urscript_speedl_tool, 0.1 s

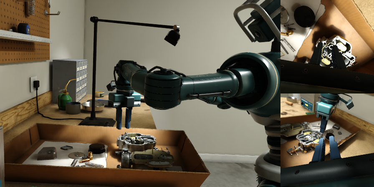R 72 190 1013, -71 21 -67, -69 -42 59, 12. L -48 262 881, -1 100 -1, 85 1 52, 24. Camera 368, 1 16 99, 100 -6 0

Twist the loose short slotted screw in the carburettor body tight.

speedl(in_tool([0.000, 0.000, 0.000, 0.00, 0.00, 0.00]), a=5) # right
rq_move(226) # right
speedl(in_tool([0.003, 0.007, -0.078, 0.00, 0.00, 0.00]), a=5) # left
rq_move(152) # left
